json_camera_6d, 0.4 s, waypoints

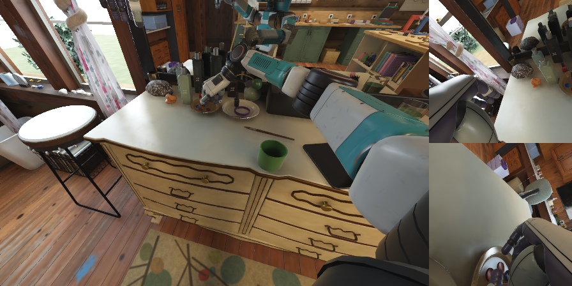R -17 -168 676, -19 49 85, -86 33 -39, 10, tips 18 27 104, 17 69 105, 6 36 87, -9 31 78, -19 32 70. L -171 -265 322, 0 73 68, 51 59 -63, 93, tips 15 10 122, 21 -103 119, 4 -105 123, -13 -106 119, -28 -102 98. Camera 1262, 0 -73 -68
{"right": {"position": [-0.017, -0.168, 0.676], "rotation": [0.477, 0.802, -0.360, -0.858, 0.335, -0.391], "gripper": 0.010, "thumb": [0.018, 0.027, 0.104], "index": [0.017, 0.069, 0.105], "middle": [0.006, 0.036, 0.087], "ring": [-0.009, 0.031, 0.078], "little": [-0.019, 0.032, 0.070]}, "left": {"position": [-0.171, -0.265, 0.322], "rotation": [0.863, -0.343, 0.371, 0.506, 0.585, -0.634], "gripper": 0.093, "thumb": [0.015, 0.010, 0.122], "index": [0.021, -0.103, 0.119], "middle": [0.004, -0.105, 0.123], "ring": [-0.013, -0.106, 0.119], "little": [-0.028, -0.102, 0.098]}}

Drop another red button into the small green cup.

{"right": {"position": [-0.034, -0.164, 0.716], "rotation": [0.509, 0.801, -0.314, -0.833, 0.367, -0.414], "gripper": 0.010, "thumb": [0.017, 0.027, 0.104], "index": [0.018, 0.069, 0.105], "middle": [0.006, 0.036, 0.087], "ring": [-0.009, 0.031, 0.078], "little": [-0.018, 0.033, 0.071]}, "left": {"position": [-0.171, -0.265, 0.322], "rotation": [0.863, -0.343, 0.371, 0.505, 0.585, -0.635], "gripper": 0.093, "thumb": [0.015, 0.010, 0.122], "index": [0.021, -0.103, 0.119], "middle": [0.004, -0.105, 0.123], "ring": [-0.013, -0.106, 0.119], "little": [-0.028, -0.102, 0.098]}}
